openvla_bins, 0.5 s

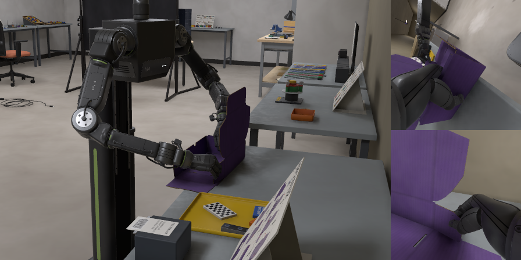R 75 144 1678, 52 57 64, 85 -26 -45, 0, tips 14 35 103, 18 45 106, 5 42 105, -10 38 102, -24 40 91. L 118 80 1979, 28 96 10, 49 -23 84, 12, tips 12 -27 102, 19 -52 104, 4 -51 103, -10 -51 101, -23 -53 91. Base. Camera 1458, 2 -96 -27

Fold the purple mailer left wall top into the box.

128 128 128 128 128 128 0 128 128 128 128 128 128 128 128 128 128 128 128 128 128 128 128 130 129 128 128 128 49 128 133 129 126 128 130 127 129 130 128 130 129 128 131 128 128 128 128
